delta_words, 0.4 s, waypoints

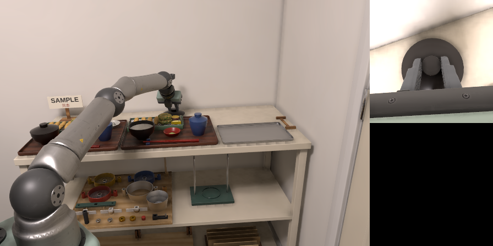R -75 478 1407, 13 79 60, 98 0 -22, 30. Base. Camera 1333, -1 37 93, 100 4 0

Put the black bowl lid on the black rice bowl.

R up 6 ccw 1 close 2 B500500501
